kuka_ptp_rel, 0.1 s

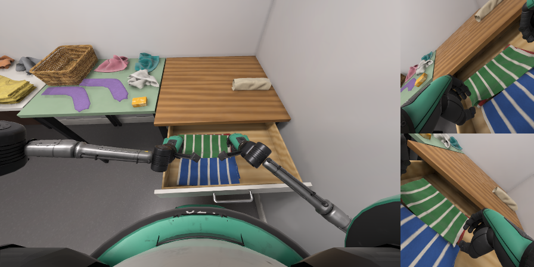R joints -1 39 -34 121 1 -60 44, 399 -144 792, 9 2 -100, 99 12 9, 26, tips 15 26 124, 21 67 125, 4 67 125, -12 68 122, -28 70 109. L joints 69 46 -112 121 8 -68 100, 384 93 793, 7 -1 -100, -100 7 -7, 27, tips 15 -26 124, 21 -68 125, 4 -68 125, -12 -68 122, -27 -70 109. Torso joints 305. Base. Head 0 52. Camera 103 0 1349, 57 0 -82, 0 -100 0

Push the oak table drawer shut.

R: PTP_REL {A1 0.33, A2 0.11, A3 0.19, A4 0.39, A5 0.52, A6 -0.55, A7 -0.23}
R: GRIP(26.1)
L: PTP_REL {A1 0.02, A2 0.21, A3 0.17, A4 0.77, A5 -0.38, A6 -0.67, A7 0.11}
